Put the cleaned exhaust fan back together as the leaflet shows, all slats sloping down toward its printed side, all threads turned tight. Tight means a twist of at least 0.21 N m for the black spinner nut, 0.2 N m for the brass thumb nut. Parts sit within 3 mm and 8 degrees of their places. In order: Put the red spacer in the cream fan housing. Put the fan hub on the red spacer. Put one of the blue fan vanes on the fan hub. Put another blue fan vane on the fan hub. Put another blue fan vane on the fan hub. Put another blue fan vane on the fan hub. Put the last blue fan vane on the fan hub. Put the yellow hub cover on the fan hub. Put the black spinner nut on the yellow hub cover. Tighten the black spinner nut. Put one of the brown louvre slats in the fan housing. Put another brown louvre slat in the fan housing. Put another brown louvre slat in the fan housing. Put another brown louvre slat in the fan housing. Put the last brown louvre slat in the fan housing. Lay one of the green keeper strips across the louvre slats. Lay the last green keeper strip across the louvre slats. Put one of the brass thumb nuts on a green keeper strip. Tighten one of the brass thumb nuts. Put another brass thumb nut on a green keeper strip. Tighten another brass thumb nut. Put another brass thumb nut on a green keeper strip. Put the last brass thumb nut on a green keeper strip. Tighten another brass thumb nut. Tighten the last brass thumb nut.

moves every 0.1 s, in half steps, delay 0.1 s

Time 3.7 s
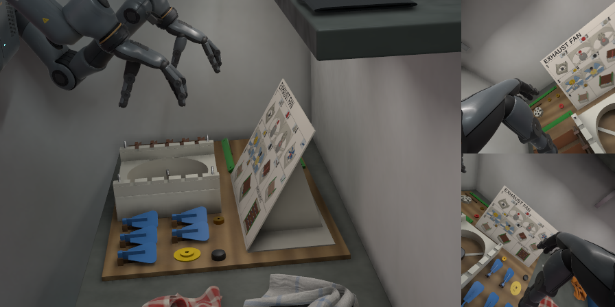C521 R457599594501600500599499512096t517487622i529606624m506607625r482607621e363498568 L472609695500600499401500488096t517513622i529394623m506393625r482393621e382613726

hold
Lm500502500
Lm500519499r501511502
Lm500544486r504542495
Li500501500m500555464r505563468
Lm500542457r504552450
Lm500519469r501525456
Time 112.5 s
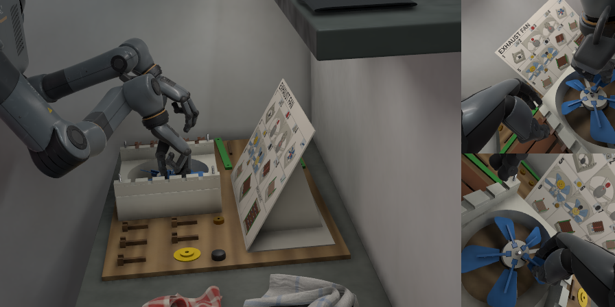C521 R455663643469594487595531505004t517542622i525562624m506563624r486543556e413613562 L458645684501600499402501520043t517483624i526423625m506423624r487460567e348619697

hold
hold
hold
hold
R500502500
hold
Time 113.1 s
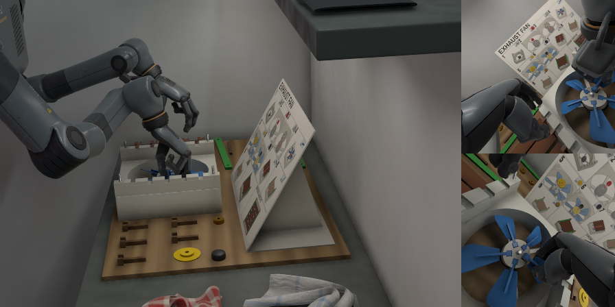C521 R455664642470594487595531505004t517542622i525562624m506563624r486543556e413613562 L458645684501600499402501520043t517483624i526423625m506423624r487460567e348619697

hold
Rt500506499
R500494500
R500488500
R500490500
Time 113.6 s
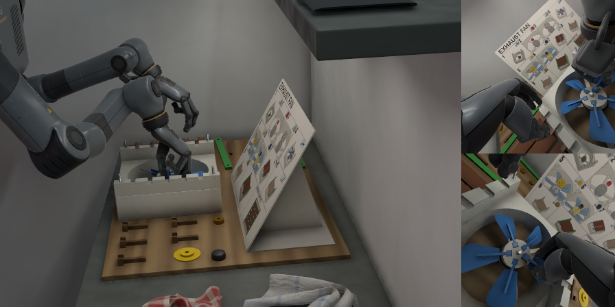C521 R455663643469594487595531505004t516543623i525563624m506563624r486543556e413613562 L458645684501600499402501520043t517483624i526423625m506423624r487460567e348619697

Rt501506497i500496499m500496498
hold
hold
hold
hold
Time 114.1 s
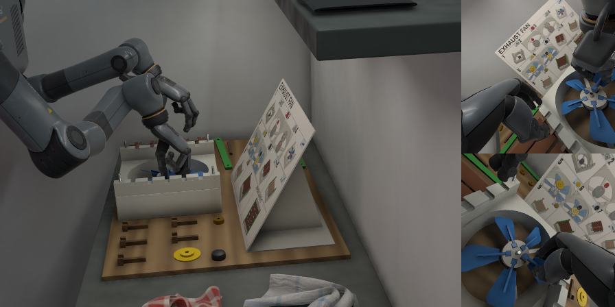C521 R455662643469594487595531505003t517542622i525562624m506563623r486543556e413613562 L458645684501600499402501520043t517483624i526423625m506423624r487460567e348619697

hold
R500502500503496503500
R501506499504494504500
R501510499503494503500
R499512499
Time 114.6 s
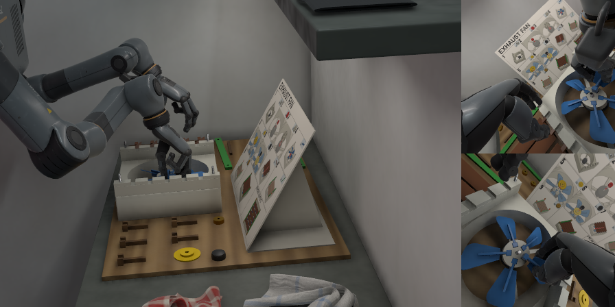C521 R455663642468594488594533508003t517542622i525562624m506562623r486543556e413613561 L458645684501600499402501520043t517483624i526423625m506423624r487460567e348619697

R499510499
hold
hold
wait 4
R500506500
R500514500
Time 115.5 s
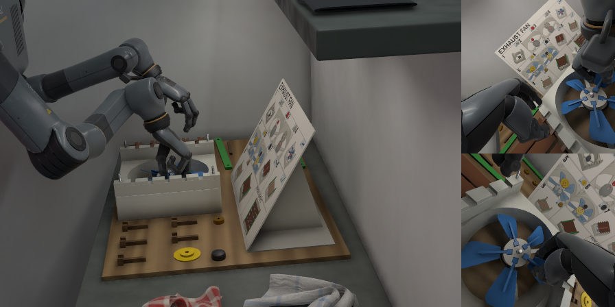C521 R455665642468594488594533509003t517542622i525562624m506562623r486543556e413613561 L458645684501600499402501520043t517483624i526423625m506423624r487460567e348619697

R500516500
R500514500t500505499i500498500m500498500
Rt500502500i500499500m500499500
Rt500499500i500501500m500501500
Rt500499500
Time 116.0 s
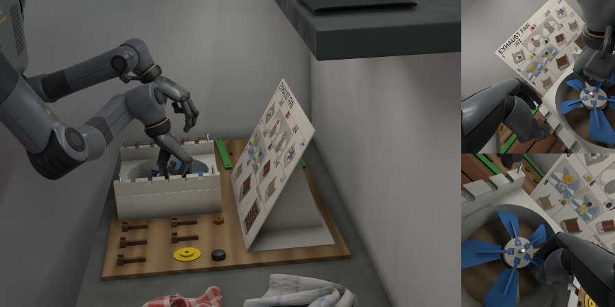C521 R455668642468594488594533509004t516542623i525562624m506563624r486543556e413613561 L458645684501600499402501520043t517483624i526423625m506423624r487460567e348619697

Rt500498500i500502500m500502500
Rt500497500i500503500m500502500
Rt500491500i501506500m500506500r500499502
Rt500482500i501512500m500512500r500499505
Rt501483501r500499505
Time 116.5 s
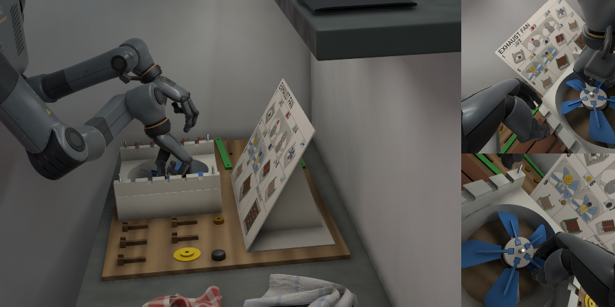C521 R455668642468594488594533509016t516536623i525568624m506568624r486542557e412613561 L458645684500600499402501520043t517483624i526423625m506423624r487460567e348619697

Rt501487501i501506501m500506501r500499505
Ri500500501m500500501r500499505
Rt500497500m500498500r500499505
Rm500498500
hold
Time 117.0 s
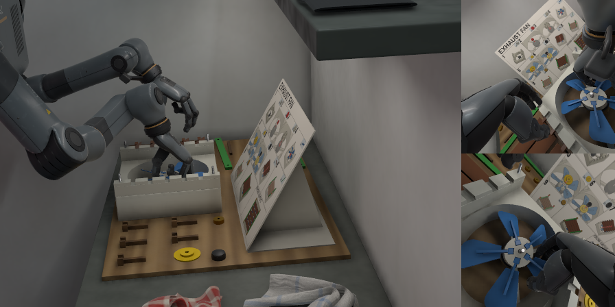C521 R455668642468594488594533509038t517520624i526575625m506575624r487541566e412613561 L458645684501600499402501520043t517483624i526423625m506423624r487460567e348619697

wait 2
R500498500
R506482503e511492501
R513460505
R511438501e529480496
R509420495e538474485
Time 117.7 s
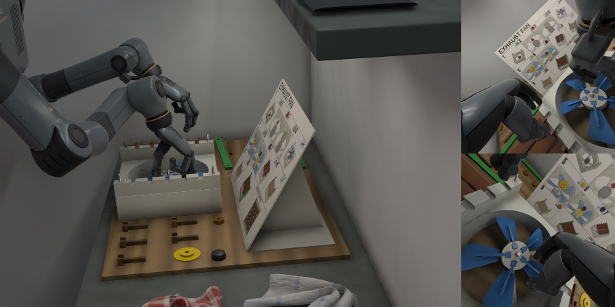C521 R456662643468594488594533509038t517519623i526574625m506574625r487541566e414612561 L458645684501600499402501520043t517483624i526423625m506423624r487460567e348619697

R508408482e532476479
R510408466e519482477
R512440459e508490471
R512474459
R508496473
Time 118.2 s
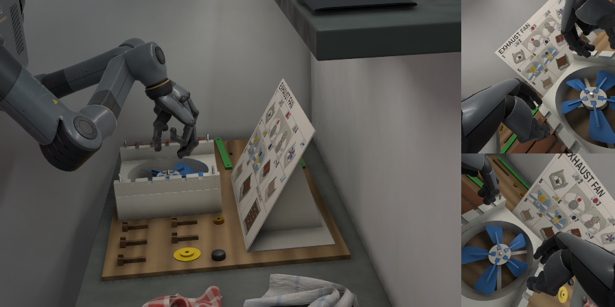C521 R459642636468594488594533509038t517519623i526574625m506574625r487541566e421607556 L458645684501600499402501520043t517483624i526423625m506423624r487460567e348619697

R503500492
hold
hold
hold
hold
